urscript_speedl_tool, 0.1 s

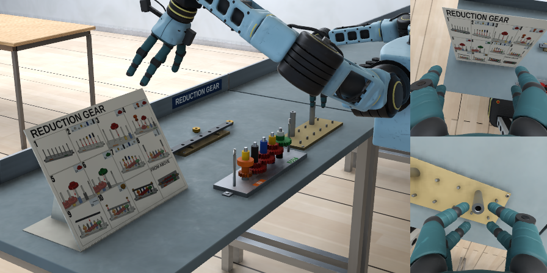R 390 639 2149, 0 100 0, 25 0 97, 28, tips 19 -22 131, 19 22 131, -19 22 131, -19 -22 131. L -111 331 1368, -42 88 21, 45 0 89, 112, tips 19 66 131, 19 -66 131, -19 -66 131, -19 66 131. Base. Camera 733, 0 34 94, 100 0 0

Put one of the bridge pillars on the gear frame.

speedl(in_tool([0.004, 0.000, 0.006, 0.00, 0.00, 0.00]), a=5) # right
rq_move(190) # right
set_thumb([0.000, 0.000, 0.000]) # right
set_index([0.000, 0.000, 0.000]) # right
set_middle([0.000, 0.000, 0.000]) # right
set_ring([0.000, 0.000, 0.000]) # right
speedl(in_tool([0.000, 0.000, 0.000, 0.00, 0.00, 0.00]), a=5) # left
rq_move(0) # left
set_thumb([0.000, 0.000, 0.000]) # left
set_index([0.000, 0.000, 0.000]) # left
set_middle([0.000, 0.000, 0.000]) # left
set_ring([0.000, 0.000, 0.000]) # left
set_base([0.000, 0.000, 0.00])
